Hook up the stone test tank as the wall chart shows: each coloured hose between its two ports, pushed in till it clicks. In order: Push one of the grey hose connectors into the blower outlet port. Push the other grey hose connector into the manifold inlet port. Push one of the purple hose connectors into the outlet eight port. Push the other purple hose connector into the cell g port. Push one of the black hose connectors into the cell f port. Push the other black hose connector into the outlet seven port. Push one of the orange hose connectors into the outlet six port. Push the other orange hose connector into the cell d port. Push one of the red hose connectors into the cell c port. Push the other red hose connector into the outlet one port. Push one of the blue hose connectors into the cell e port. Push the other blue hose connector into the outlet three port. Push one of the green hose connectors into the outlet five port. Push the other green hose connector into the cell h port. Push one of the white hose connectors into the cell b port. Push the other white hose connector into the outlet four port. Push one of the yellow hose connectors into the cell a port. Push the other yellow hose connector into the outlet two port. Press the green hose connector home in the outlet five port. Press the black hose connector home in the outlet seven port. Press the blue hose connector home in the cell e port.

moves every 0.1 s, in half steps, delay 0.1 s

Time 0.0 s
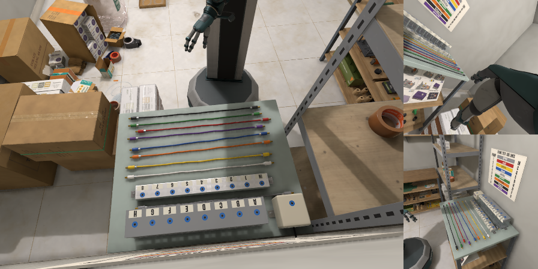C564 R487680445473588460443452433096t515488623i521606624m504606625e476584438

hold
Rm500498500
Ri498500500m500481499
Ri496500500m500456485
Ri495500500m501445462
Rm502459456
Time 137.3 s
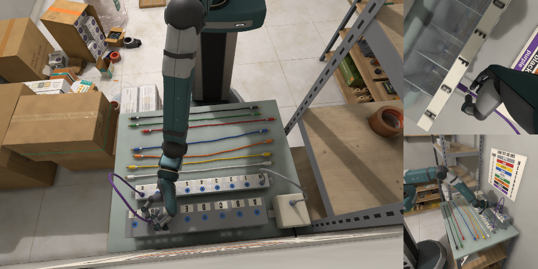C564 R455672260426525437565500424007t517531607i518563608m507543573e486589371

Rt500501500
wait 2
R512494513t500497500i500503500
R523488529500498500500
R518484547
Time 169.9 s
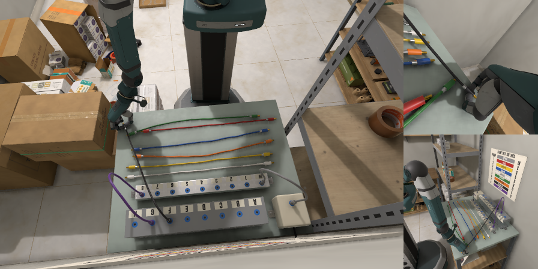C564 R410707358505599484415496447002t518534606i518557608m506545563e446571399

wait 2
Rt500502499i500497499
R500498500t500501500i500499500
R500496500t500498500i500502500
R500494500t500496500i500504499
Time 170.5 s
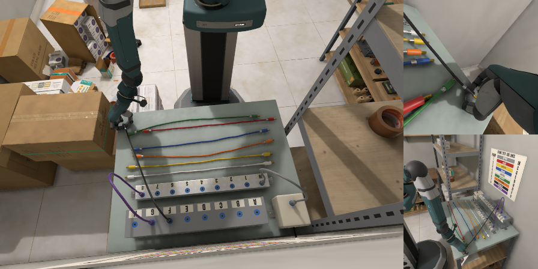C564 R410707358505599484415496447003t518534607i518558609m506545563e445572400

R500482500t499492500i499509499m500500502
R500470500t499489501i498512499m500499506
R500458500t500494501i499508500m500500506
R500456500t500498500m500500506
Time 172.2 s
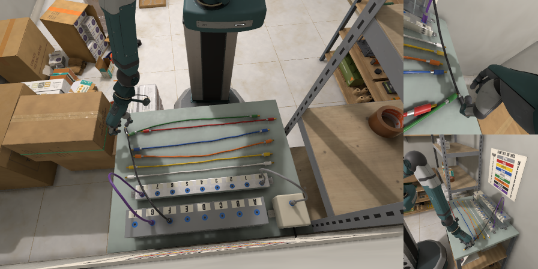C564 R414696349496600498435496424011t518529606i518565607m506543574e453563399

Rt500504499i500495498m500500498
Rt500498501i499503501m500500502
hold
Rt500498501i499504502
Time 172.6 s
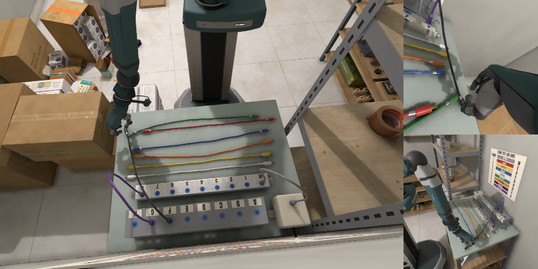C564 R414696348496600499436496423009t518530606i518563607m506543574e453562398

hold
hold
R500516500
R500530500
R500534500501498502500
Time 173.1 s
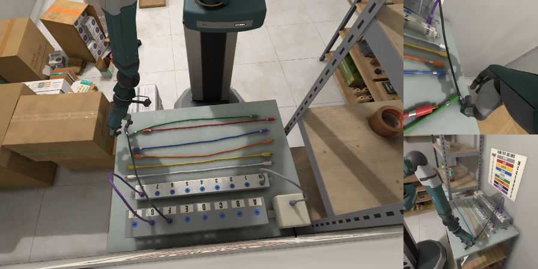C564 R414697348496600499436496423010t518529606i517565608m506543575e453563398

R500528500
R500526500
R500524500
R500516500
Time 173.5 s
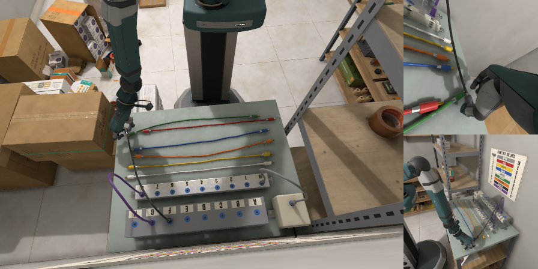C564 R414704348495600499437496423010t518529606i517565608m506543575e451570395

R500506500
hold
hold
Rt500505500i501495500
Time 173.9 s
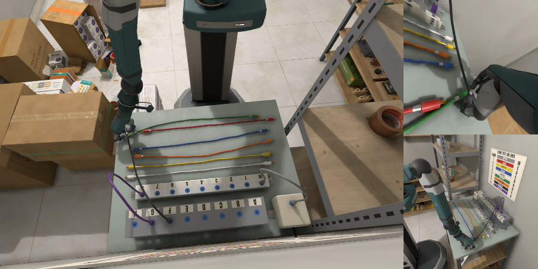C564 R414706348495600499437496423010t518529606i517565608m506543575e451571395

hold
Ri501495500
Ri500495500
Rt500501500i500495500
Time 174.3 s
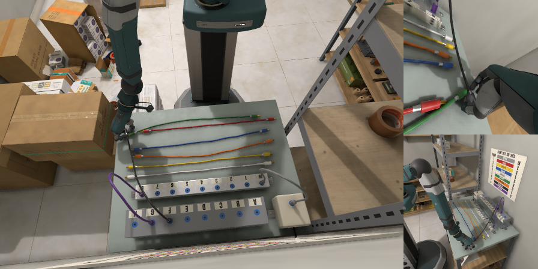C564 R414706348495600499437496423004t518533606i518561608m506543575e451571395

Rt500498500i500499499
Rt501503498i501495497m500500499
Rt501509495i502490494m500500497
Rt501513493i502488493
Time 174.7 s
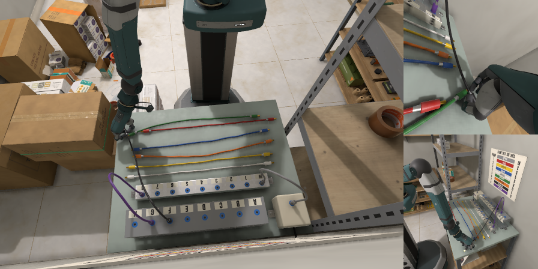C564 R414706348495600499437496423002t518533606i518557607m506543574e451571395

Rt501510495i502491496m500500497
Rt500505498i500495498m500500497
Rt500503499i498497499m500500497
Rt500504499i499496499m500500497
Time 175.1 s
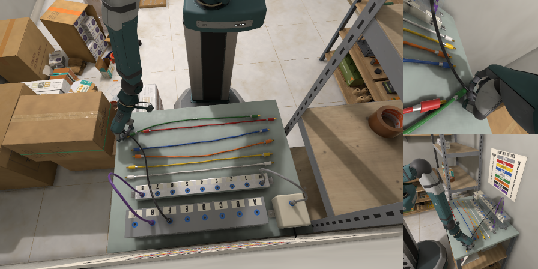C564 R414706348495600499437496423000t518536605i520554607m506543570e451571395

Ri500495498m500500497
Rm500500497
hold
Rt501506498m500500497
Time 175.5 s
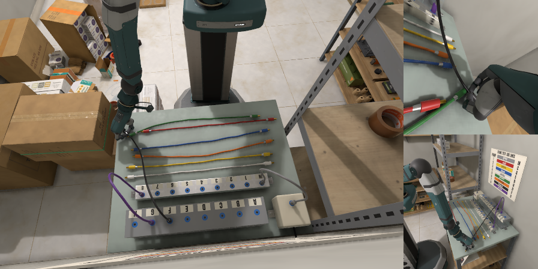C564 R414706348495600499437496423000t517536606i519554607m506543566e451571395

hold
hold
R500482500i501494497m500501499
R502464499
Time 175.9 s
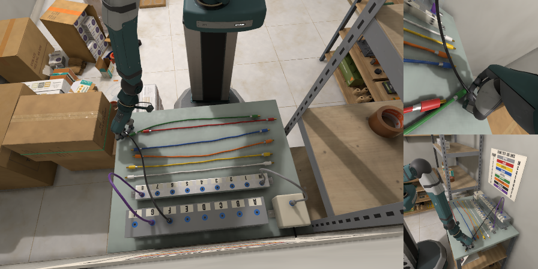C564 R414704348495600499437496423000t517536606i519554608m506544563e451570395

R504454499
R508452493496502499500
R518446482482514495500
R530436473468526489500
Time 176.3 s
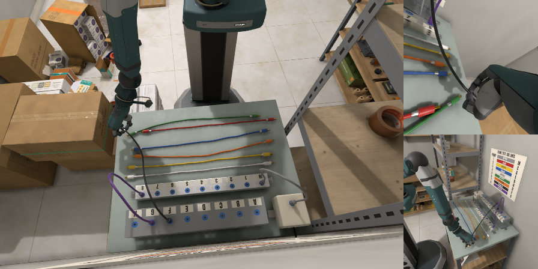C564 R415696347496600496435494424000t517536606i519554608m506544563e453563397

R543438462462528484500t501507497m500501500
R553448453462522484500
R554466451461520482500t501508496i501492496
R554480451458520479500t501509495i502491495
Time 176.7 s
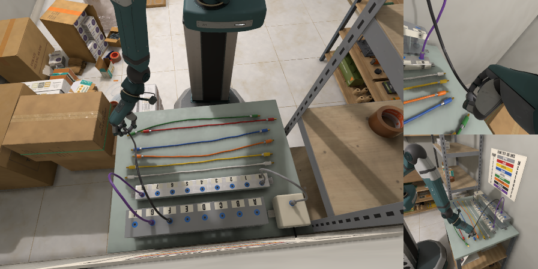C564 R425683338503595469421483441000t517536606i519554608m506545563e460556398

R558494450457518475500t501511494i502490494
R563500444455516474500t502512494i503489493
R566506439454514472500t502513493i501488492
R569508436456510469500
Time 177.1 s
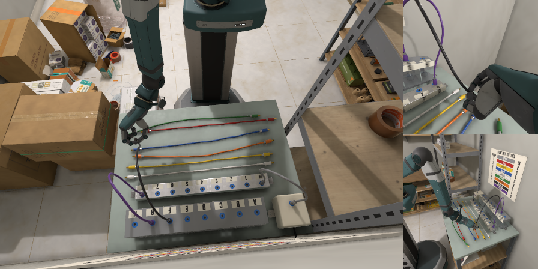C564 R437681325513579440411482458000t517537606i519553608m506545563e465560391

R567510437457508467500
R564510440458508464500
R555510444460506462500
R545508447462506463500
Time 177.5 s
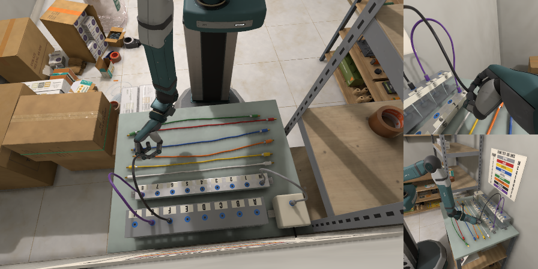C564 R451682311525552418406494467000t517537606i519553608m506545563e470572382

R536508446472500477500
R527510444485496490500t502511494i502489493
R516510441493496498500t501507497i501493496m500500499
R505510438496496499500t501508496i501492495
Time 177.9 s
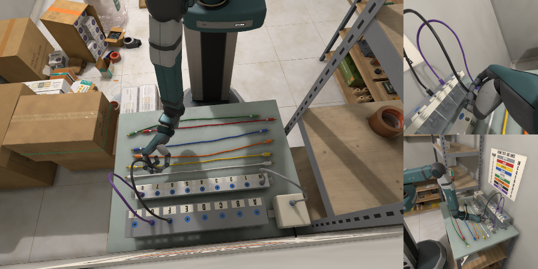C564 R459684297532532411406502467000t517537606i519554608m506545563e476584375

R497512438496498501500t501510495i502490494
R493514442497498503500t502511494i503489493
R489514449497498503500t502512493i503488492
R488512460t502513493i503487492
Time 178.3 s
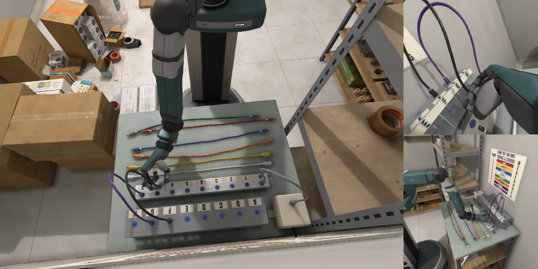C564 R458686286533530410406500465000t517537606i519553608m506545562e477590374

R492508479
hold
Rt502511494i503489493
Rt501508496i501492495
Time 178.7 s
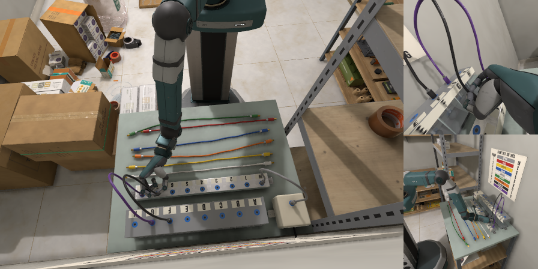C564 R457688282533529410406500465000t517537606i519553608m506545562e477595373

Rt501506497i501494496
hold
hold
hold
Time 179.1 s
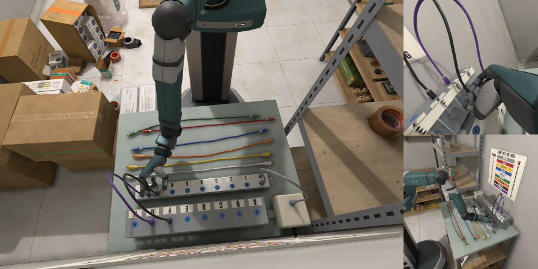C564 R457688282533529410406500465000t517537606i519554608m506545562e477594373

R493506504500502500500
R488512510
R490510509
hold
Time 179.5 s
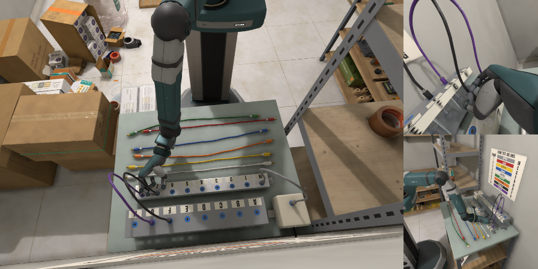C564 R455689283532529410406500466000t517537606i519554608m506545562e476596373

R500502500
hold
hold
hold
R499506502
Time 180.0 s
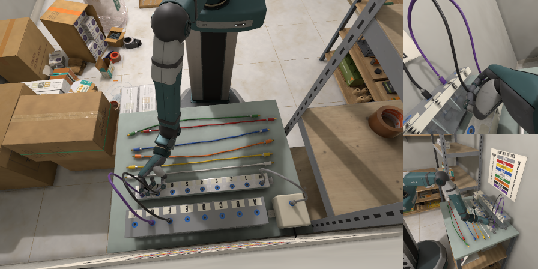C564 R455689283532529410406500466000t517537606i519554608m506545562e476596373

R499512502
R499514502500500500500
R498510501
hold
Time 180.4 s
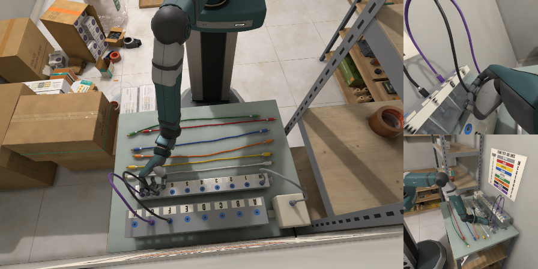C564 R455691283532529410406500466000t517537606i519554608m506545562e476598373

Rt501508496i502492495m500500501
Rt501509496i502491495
Rt501511495i502490494
Rt501512494i501489493
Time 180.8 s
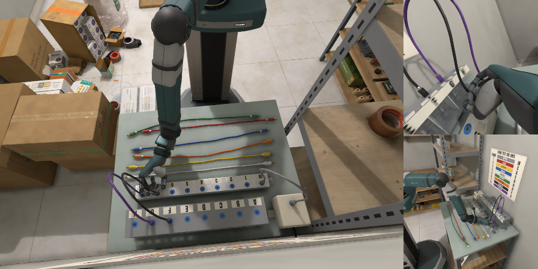C564 R455692283532529410406500466000t518537606i520553608m506545563e476598373

Rt501513493i501488492
Ri503487491
Ri502487492
hold
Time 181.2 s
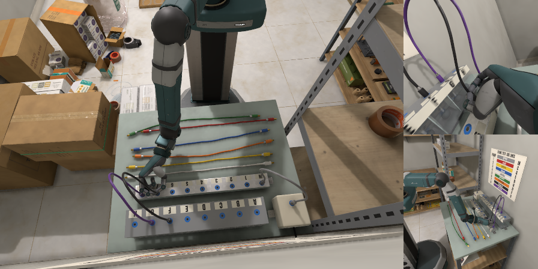C564 R455692283532529410406499466000t517537606i519553608m506545563e476598373

hold
R499502502507500502500
R499502502514498504500
R499502504516498506500
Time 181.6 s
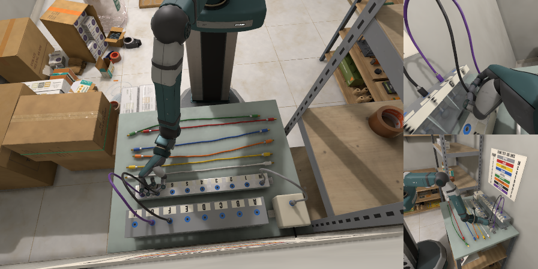C564 R455692284532532411406500466000t518537606i519553609m506545563e475597373

R499502504516498506500
R497504505516496506500
R497504505517496508500
R497504505517496508500
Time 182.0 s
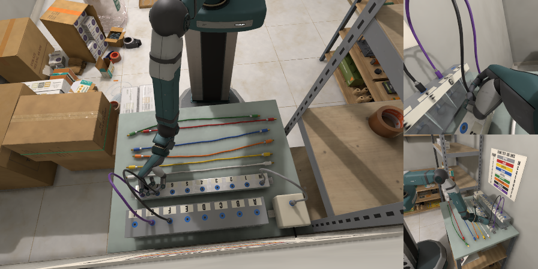C564 R454692284532544416407499464000t518537607i519553609m506545563e475592374

R497504505516496506500
R497508505511498503500
R499512504
R499514504
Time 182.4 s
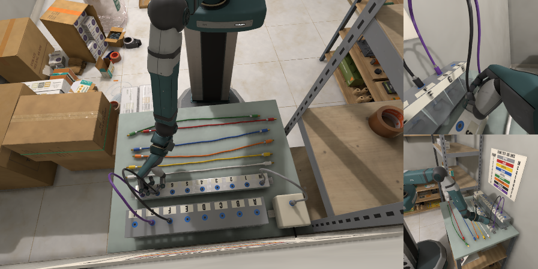C564 R454693285532552421408500462000t518537606i519554609m506545563e475589374

R499518504
R499522504
R502524506
R502526506
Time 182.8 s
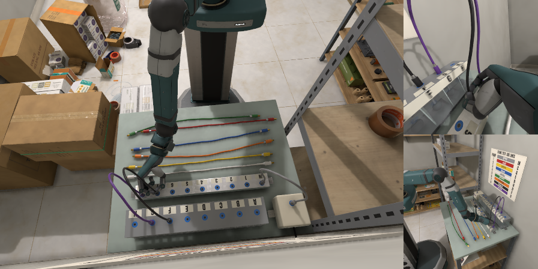C564 R454694285532552421408499462000t519537606i519553608m506545563e475590374

R501522504
hold
hold
hold
hold
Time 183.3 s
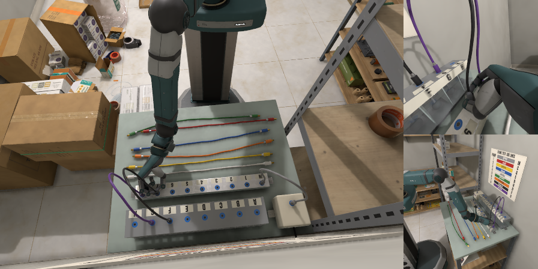C564 R454694285532551420408499462000t519537606i519553608m506545563e475591374

hold
R502516506t500512493i502489492
R502510506t499506497i500497496m500499505
R501504504t499498501i499506499m500498508
R499500504t499494502i499508500m500499506
R501498502t499493502i499508500
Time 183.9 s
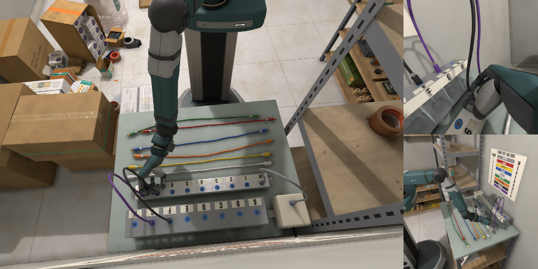C564 R454694285532552421408500462000t519536606i519557607m507543569e475590374

R502498499t499494501i499507500m500500502
Rt499498499m500500502
R502498499t500501499m500500502
Rm500500503
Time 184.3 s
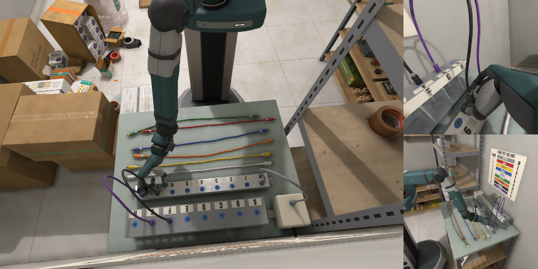C564 R454694286532552421408500462009t517530607i518564607m507543572e475590374

hold
Ri500500501
Ri500499501
hold
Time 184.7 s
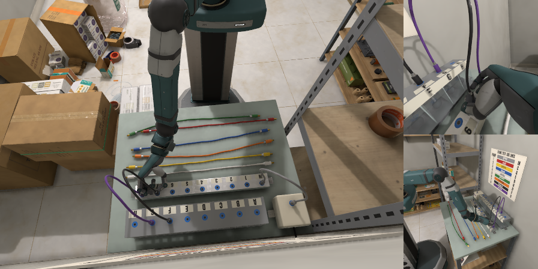C564 R454694285533552421408500462008t518532607i517565608m507543574e475590374

Ri500498500
hold
R501500502t500498500i500500499
R496494514
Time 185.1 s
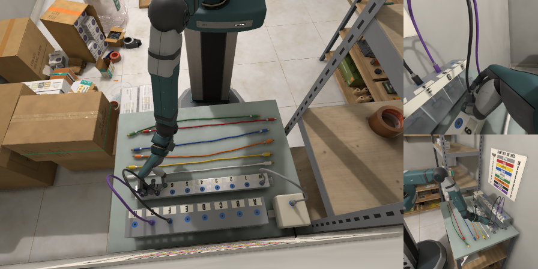C564 R454694285533552421408500462007t518532607i518563608m507543574e475590374

R491488528500502500500i500501500
R500480542502502499500
R513472550
R521466556504500499500
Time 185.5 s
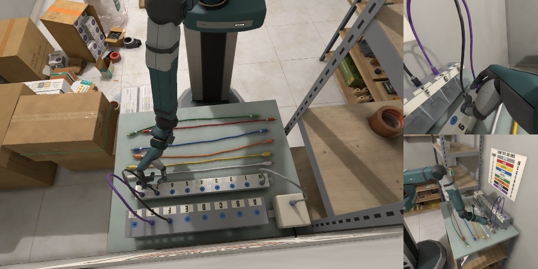C564 R454690294531553421407500463009t518530607i518564608m507543574e475582376

R523464558508500498500
R513468550513494509500
R500474542521488521500
R489482532528482531500
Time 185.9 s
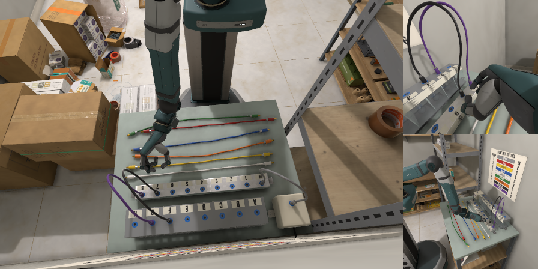C564 R457684304531560426408499461009t518530607i518564608m507543574e475573379

R481488528532478537500
R474490524532476537500
R469492524532476537500
R467492524532474537500
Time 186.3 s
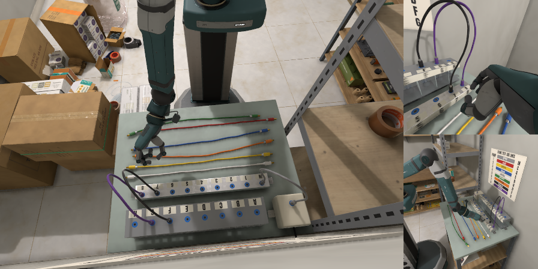C564 R452682311522581446417486445009t518530607i518564608m507543574e474563384

R465492523533472534500
R465490523533472534500
R462490521532470532500
R464494521532468530500
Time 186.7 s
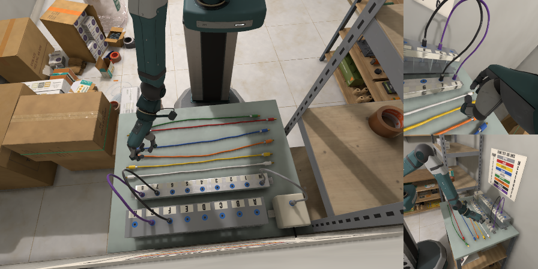C564 R444681317508595471435483426009t518530607i518564608m507543574e472558389

R466496520534466530500
R470502517531464528500
R473510514531464526500
R478532511522474517500
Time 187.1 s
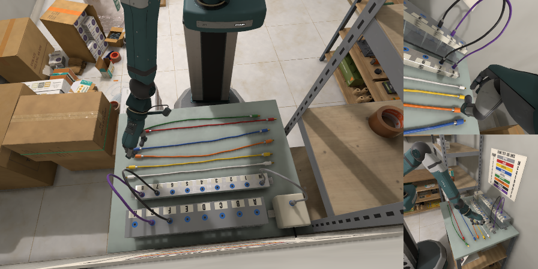C564 R436682322489599496462493408009t518530607i518564608m507543574e470555392

R480554510511490509500
R486570508503498503500
R493572504
R498550501
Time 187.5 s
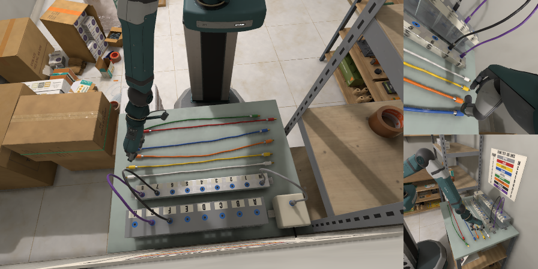C564 R433693324486599501467496406009t518530607i518564608m507543574e467562389

R501520502
R501502502
hold
hold
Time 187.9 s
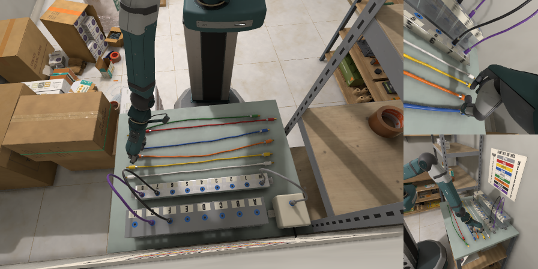C564 R433697324486599500467496406009t518530607i518564608m507543574e465567386

R500516500
R500532500
R500536500
R500530500500498500500
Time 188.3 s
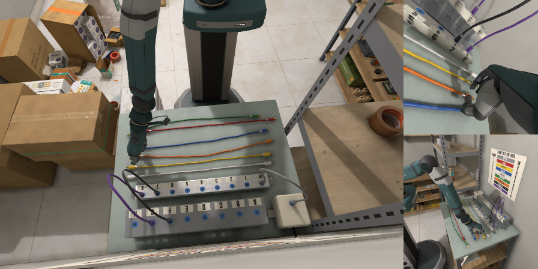C564 R433702324486599501467496406009t518530607i518564608m507543574e465570385

R501526502
R502524501
R500516500500500500500
hold
